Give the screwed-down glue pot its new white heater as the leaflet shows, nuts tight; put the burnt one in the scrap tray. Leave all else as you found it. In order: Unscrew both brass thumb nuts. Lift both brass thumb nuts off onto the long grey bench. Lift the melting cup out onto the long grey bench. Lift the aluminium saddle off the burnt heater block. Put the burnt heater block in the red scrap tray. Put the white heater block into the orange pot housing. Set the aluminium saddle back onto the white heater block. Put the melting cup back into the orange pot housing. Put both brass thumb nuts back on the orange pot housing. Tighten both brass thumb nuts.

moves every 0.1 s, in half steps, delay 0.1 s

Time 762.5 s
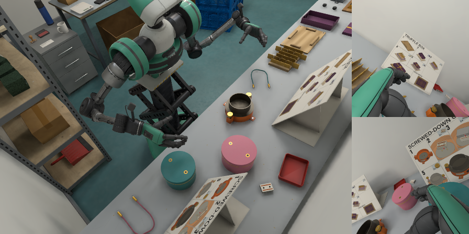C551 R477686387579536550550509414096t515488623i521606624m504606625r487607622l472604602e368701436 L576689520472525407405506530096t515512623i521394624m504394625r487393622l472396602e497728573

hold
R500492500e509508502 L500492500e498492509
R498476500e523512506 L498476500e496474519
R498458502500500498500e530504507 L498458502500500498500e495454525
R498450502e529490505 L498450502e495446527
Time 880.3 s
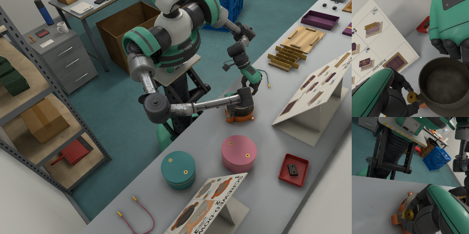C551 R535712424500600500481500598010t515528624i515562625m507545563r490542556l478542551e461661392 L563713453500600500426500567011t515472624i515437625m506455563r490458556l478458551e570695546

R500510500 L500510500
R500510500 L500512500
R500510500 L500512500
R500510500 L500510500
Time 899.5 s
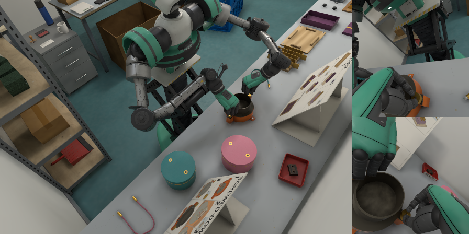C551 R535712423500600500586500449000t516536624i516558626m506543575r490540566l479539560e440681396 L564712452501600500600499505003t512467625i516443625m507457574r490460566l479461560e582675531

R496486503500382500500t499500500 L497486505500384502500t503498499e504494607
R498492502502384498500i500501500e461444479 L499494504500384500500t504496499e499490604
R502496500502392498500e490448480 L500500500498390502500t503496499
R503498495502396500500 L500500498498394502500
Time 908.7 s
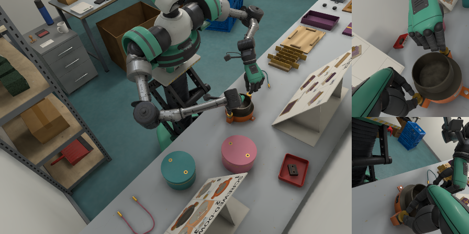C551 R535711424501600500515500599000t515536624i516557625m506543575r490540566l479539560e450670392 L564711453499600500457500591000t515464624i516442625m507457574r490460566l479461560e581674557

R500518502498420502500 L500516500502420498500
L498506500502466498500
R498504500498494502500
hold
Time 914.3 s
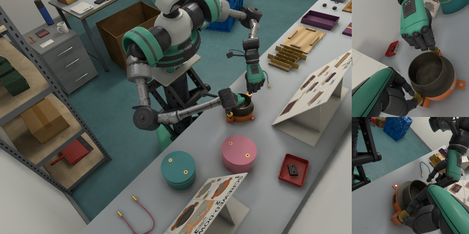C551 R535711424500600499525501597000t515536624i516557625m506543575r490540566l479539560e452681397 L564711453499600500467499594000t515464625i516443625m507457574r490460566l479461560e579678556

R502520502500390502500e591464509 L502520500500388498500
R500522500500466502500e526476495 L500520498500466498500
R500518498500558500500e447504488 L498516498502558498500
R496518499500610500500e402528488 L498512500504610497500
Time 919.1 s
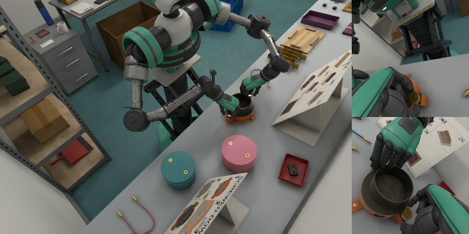C551 R535715424500600499598499479023t515521625i515573625m506543575r490540566l479539560e433688401 L563716452500600500599500487023t514480624i515427626m507457574r490460566l479461560e583672527

hold
hold
Lm499499501
Rt500502500i500498500 Lt501499500i500503500
R504500499t500505500i500495500 L500506502t501496500i500506500
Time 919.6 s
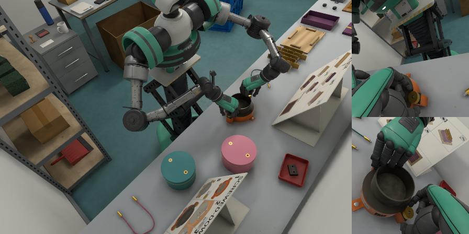C551 R535716424500600499598499479023t515521625i515573625m506543575r490540566l479539560e432688401 L563716452500600499599500487023t514480624i515427626m506457574r490460566l479461560e583672527

R506498499i500495500 L501506506
Rt500505500i500495500 Lt500496500i500506499
Rt500505500i500495500 Lt500497500i500506499
Rt500505500i500495500 L500504500t500497500i500505500
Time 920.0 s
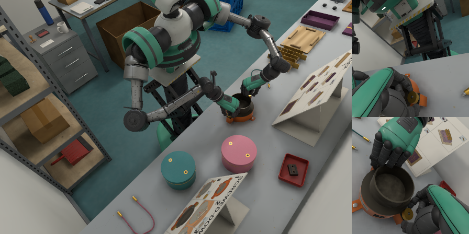C551 R535716424500600499598499479015t515526625i515568626m506543575r490540566l479539560e433688401 L563717453499600499599500487016t515476624i515433625m506456574r490460566l479461560e583673528

R500500498t500505500i500494500 Lt500496500i500499500
Rt500500499i500494500 Lt500496500
Rt501511497i502489497m500500499r500500499l500500499 Lt500496500
Rt502526491i504476490m500500497r500500497l500500497 Lt500491498i501511498m500500499l500500499
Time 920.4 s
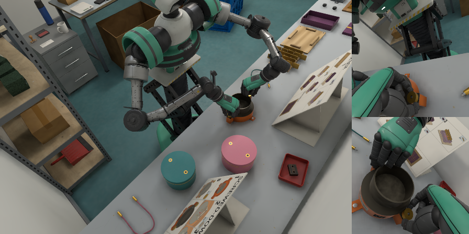C551 R535716424501600499598499479010t515528624i515563626m506543575r490540566l479539560e433688401 L563717453500600499599500487012t515472624i516433625m506456575r490460566l479461560e583673528

R500500500500502502500t504538483i507466482l501500497 Lt502478492i504525491m501500497r500500497l501500498
R500500500500520500500m500500497r500500497 L498504498502520500500t504466485i506535484l501500497
R500500500500542500500t505538482i507465482m500500497r500500497l501501498e520514510 L500502498500542500500t504466484i506534483m500500497r500500497
R500500498500538500500m500500497l501500498 L499500496500538500500t504466484i505533484m500500497r500500497l501500497
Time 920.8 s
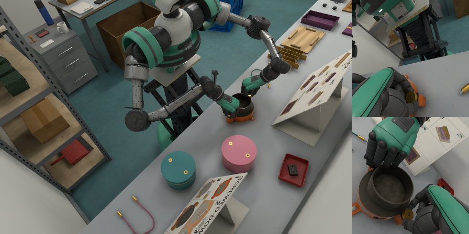C551 R535716424500600500594500465008t512530624i515562625m507544571r490540562l479540557e435690402 L563717454499600500596501473007t518469624i516438625m506456571r490460563l479461557e582672525

R500500498500518500500m500500497r500500497l500500498 L499500496500518498500t501467485m500500497r500500497
Rm500500497r500500497l500500498 Lm500500497r500500497l500500498
Lt498469486m500500497r500499497l500500498
R500500498500502500500t510537483m500500497r500501497l500501498 L499500494500502500500
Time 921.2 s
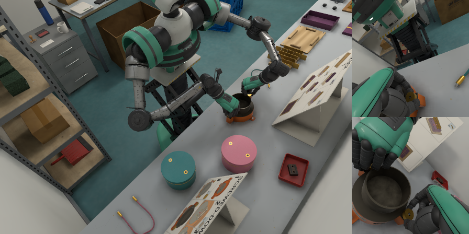C551 R536716424500600500591500458007t511530624i516562625m507544568r490540559l479540554e436691403 L564717454500600500594500466006t520468623i515438625m506456568r490460560l479461555e582672523

R500500498500522500500 L499500494500522500500t497469485m500500497r500499498l500499498e501484482
R500500498500544500500t511537482m500500497l500501498 L499500494500544500500e504464467
R499500496500538500500 L499500494500538500500i507533483m500500497r500499498
R497500496500518500500t514537482i506466482m500501498r500501499l500501499 L497500494500518500500
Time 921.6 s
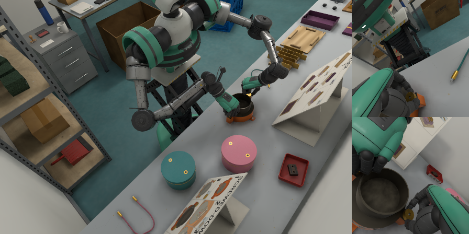C551 R536716424501600500581499441007t508531624i517562625m507544564r490541557l478541552e439693404 L564717454500600500586500449005t521466623i515438625m507456565r490459558l479460552e582668520

Lt495471487m500499498l500499499
Rt516537482m500501499r499502499 Lt494471487r499499499
Rt514533486i504470486 Lt496475489i506529486
Rt506514496i501487495r500501500 Lt497489497i502513496r500499500e502490498
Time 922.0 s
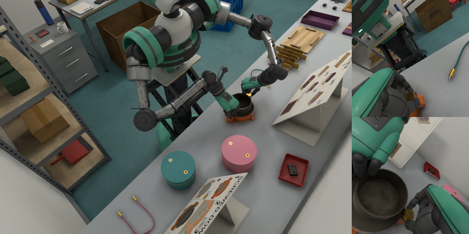C551 R536716424501600500579499438008t509531624i517562625m507545563r490542556l478542551e441694405 L564717454500600501584501446005t521466623i515438625m507455563r490458556l478459551e582667518

R497502496t499500500i500501500r501499500 L497502493t500501500i500499500m500501501r501501500l500501501
Rt499499500i499501500 L497502494e504484497
R497500496t500499500i500501500r500499500 L497500494t499501500i500499500e504484497
Rt500498500i500501500 L497498496t498502500i500499500
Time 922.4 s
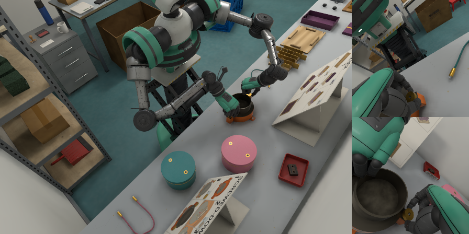C551 R535716424501600499579499438011t508529624i517565626m507545563r491542556l478542551e441694405 L564718453500600500584500446007t523468623i515436625m507456563r491459556l478460552e582665518

R500498500t500495500i500503500m500499501r500500501 Lt497505500i500496500r500500501
R500494502t503490500i499510500m500499505r500500503l500500503 L498494498t494513501i500489500m500499504r499500503l501500502
R500486502t505487500i499515499m500499506r500499504l500498505 L500486500t492520500i500483500m500501507r499501503l501501505
R497474496t505485500i499517499m500501507r500499507l500499503 L505476503t494520500i500483500m500501507r500501506
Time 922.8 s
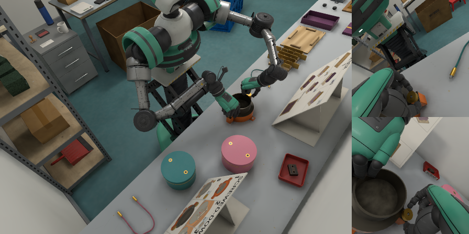C551 R535715424500600500579499438025t511519624i516574626m507544567r491541559l478541554e441694405 L563716453500600500584500446026t518481624i515425625m507456567r490459559l479461554e583664517

R494464489i499511500m499500506l501498504 L509466506t497511500i500490500m500500506l500500502
R486456470t502493500m499500505r500500504 L523458516m500500504l500500502e511466516
R477452452l501499503 L539454525t500500501r500500502e515454528
R467452431t501499500r499500502l500500502 L556454536500498500500r500500502e517450537
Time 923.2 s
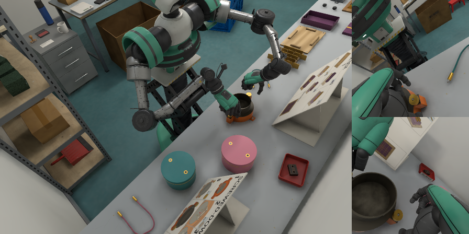C551 R533708419500600500579499438041t514509624i515585626m506544573r491540564l479539558e441692403 L567709455500600500584500446041t515492624i515415625m507457573r491460563l478461557e584660519

R458460416498500498500 L567462544500494500500l500500502e516458544
R454466407493500493500l500500501 L572466545498482500500r499500502e514470552
R451472405488500490500 L565474541498468498500
R449478404481500485500 L554482537496452499500
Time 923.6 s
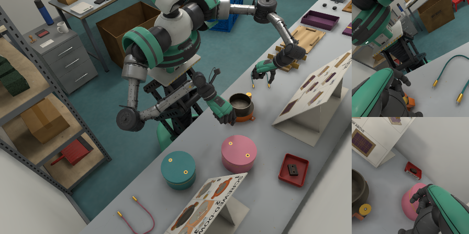C551 R525700402504600496579495438041t515508624i515585626m506544574r490540566l479539559e428684399 L581702464500600498589500454041t515492625i515415625m507457574r490460566l478461560e588652528

R447482404478500482500 L545488532494440499500
R451486412478500482500 L540492527494432499500
R457488423478500482500e411398513 L539494525494428499500
R468492441483500487500 L540494527492426500500
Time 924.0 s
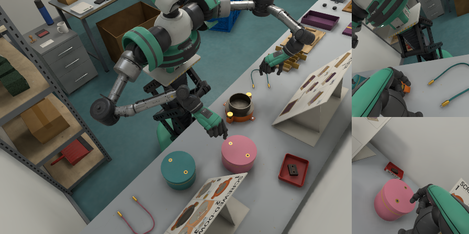C551 R514696382515597481577476440041t515508624i515585626m506544574r490540566l479539559e405669400 L590699470502600495600498496041t515492625i515415625m507457574r490460566l478461560e589651543

R481494463490500492500 L540492527491426498500
R490496481495500495500 L538494527492428500500
L537494525492428500500
L537494525492428500500
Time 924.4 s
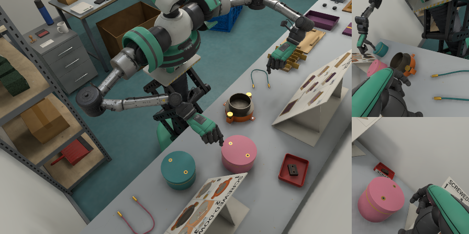C551 R511695375521594475575468443041t515508624i515585626m506544574r490540566l479539559e397655402 L599698475507599492588498548041t515492625i515415625m507457574r490460566l478461560e586651561

L537492525491428498500
L535494522493434497500
L530494519494442499500
L523496514494458499500
